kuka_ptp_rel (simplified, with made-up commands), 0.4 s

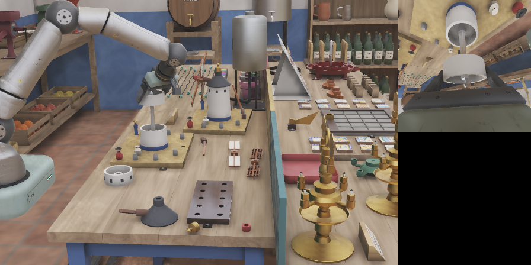R joints -34 32 -11 86 46 84 55, 441 359 205, -48 48 -73, -71 -71 0, 91. Torso joints 452. Base. Camera 795 -1416 647, -10 95 -31, 99 10 -3

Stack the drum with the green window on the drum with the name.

PTP_REL {A1 -0.48, A2 4.06, A3 -0.56, A4 3.30, A5 1.88, A6 -4.89, A7 -5.41}
GRIP(81.5)
